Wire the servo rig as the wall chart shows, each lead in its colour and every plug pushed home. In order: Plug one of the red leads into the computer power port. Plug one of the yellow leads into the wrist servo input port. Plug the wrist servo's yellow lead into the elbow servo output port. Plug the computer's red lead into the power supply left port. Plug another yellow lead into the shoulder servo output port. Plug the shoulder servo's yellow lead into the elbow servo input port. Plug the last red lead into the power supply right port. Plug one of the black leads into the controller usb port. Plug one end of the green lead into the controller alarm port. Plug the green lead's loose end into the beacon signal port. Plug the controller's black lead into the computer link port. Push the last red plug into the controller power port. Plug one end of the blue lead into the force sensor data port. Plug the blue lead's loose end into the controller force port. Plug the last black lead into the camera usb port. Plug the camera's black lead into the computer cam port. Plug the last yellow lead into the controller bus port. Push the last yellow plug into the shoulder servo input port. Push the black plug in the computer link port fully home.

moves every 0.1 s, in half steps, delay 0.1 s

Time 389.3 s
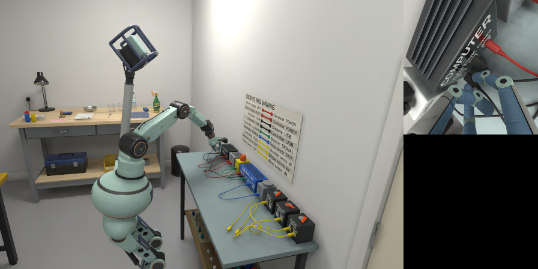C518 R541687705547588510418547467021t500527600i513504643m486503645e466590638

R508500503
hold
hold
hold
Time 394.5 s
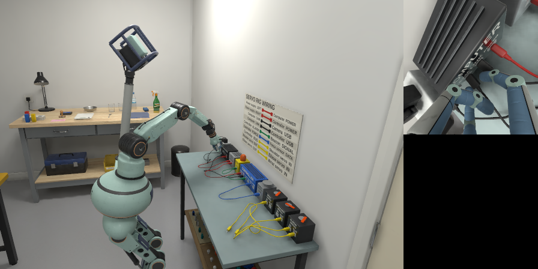C518 R543686706547588510418548467034t500528602i521514642m479508645e467592638

Ri491497501
Ri496499500
Ri503500500m501500501
R490498498502502504500i506501501m501501501
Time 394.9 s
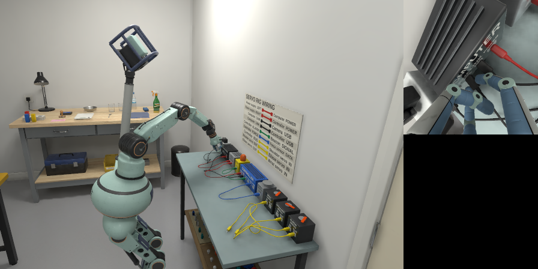C518 R543687706547588510418547467028t500528602i512511644m480508645e467592638

R477496494501506511500
R476496492503510514500m501501500
R481498494504510516500
R489500497501508515500i501499501m501501500
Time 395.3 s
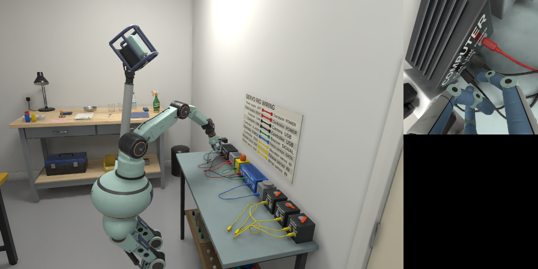C518 R539686705541591509413542473031t500528602i518512645m480509646e467589637

R495500498501506511500
R495502498502502508500i500499501
R497500499
hold
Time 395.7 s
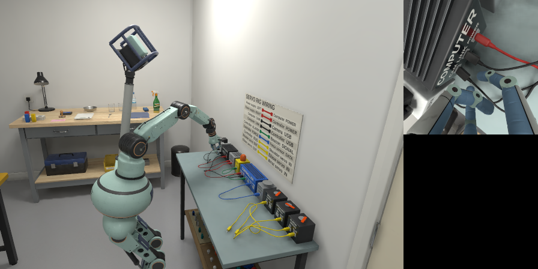C518 R537686704534594509409535476031t500528602i518511646m481510646e468590637

hold
Ri497498501m504499501
hold
hold
hold
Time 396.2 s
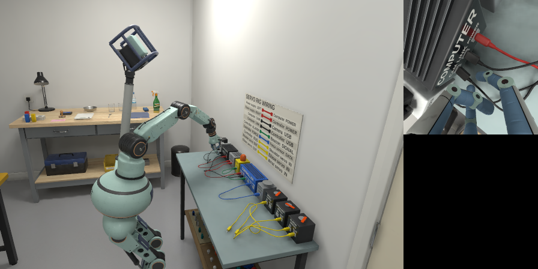C518 R537686704534594509409535476028t500528602i516510647m484509647e468590637

hold
hold
hold
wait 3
R502504504
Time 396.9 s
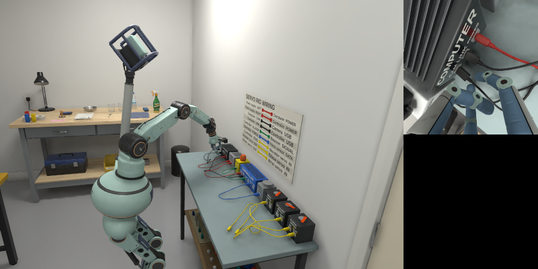C518 R537686704534594509409535476026t500528602i515509647m485509647e468590637

R503506505
R501504506
hold
hold
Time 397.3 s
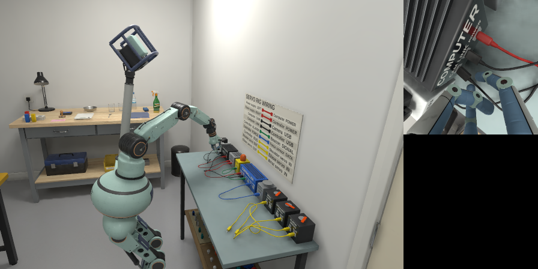C518 R538687705534594509409535476026t500528602i515509647m485509647e468591637

hold
Ri492495500m508495500
Ri486491494m515491494
Ri485491493m514491493
Ri487493491m512493491
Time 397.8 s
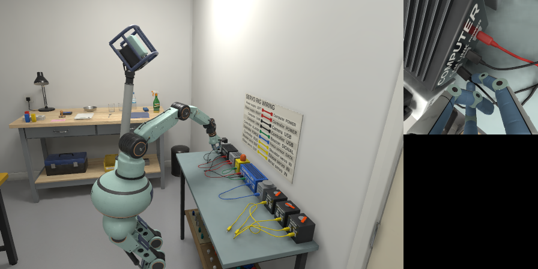C518 R538687705534594509409535476016t500528602i509504646m491504646e468591637

Ri482492488m517492488
Ri483494489
Rt500500499m517494490
Rt500500498
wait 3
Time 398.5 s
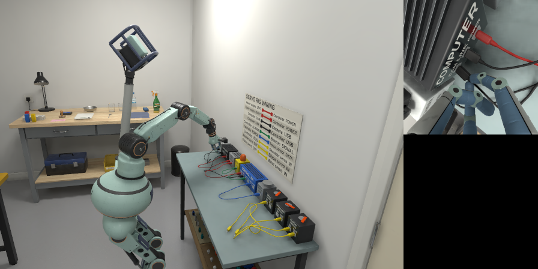C518 R537687705534594509409535476014t500528600i508502644m492502645e468591637

R506500499
R507500496
R507500496
R508502498
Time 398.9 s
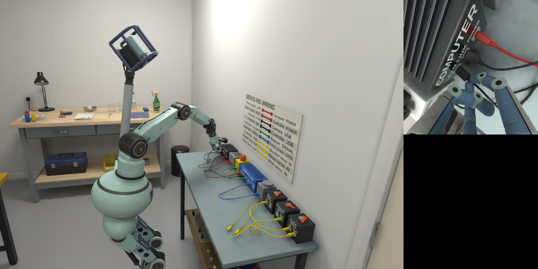C518 R538687705534594509409535476014t500528600i508502644m492502645e468591637

hold
hold
hold
R509500500
R513500500
